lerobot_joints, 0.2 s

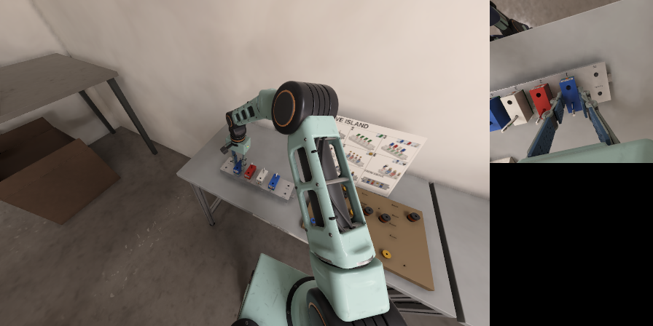R joints -33 54 16 78 -18 50 59, 466 405 46, 1 0 -100, 9 100 0, 31. Torso joints 436. Base. Head 24 50. Camera -10 166 694, 59 26 -77, 40 -92 0
{"j1.pos": -33.1, "j2.pos": 53.7, "j3.pos": 16.4, "j4.pos": 78.2, "j5.pos": -17.9, "j6.pos": 50.3, "j7.pos": 59.4, "grip.pos": 22, "t1.pos": 436.0, "forward.pos": 0.0, "left.pos": 0.0, "turn_left.pos": 0.0, "pan.pos": 23.7, "tilt.pos": 50.1}

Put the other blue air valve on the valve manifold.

{"j1.pos": -33.2, "j2.pos": 53.7, "j3.pos": 16.3, "j4.pos": 78.3, "j5.pos": -18.0, "j6.pos": 50.2, "j7.pos": 59.6, "grip.pos": 34, "t1.pos": 435.9, "forward.pos": -0.1, "left.pos": -0.2, "turn_left.pos": 0.0, "pan.pos": 23.7, "tilt.pos": 50.1}
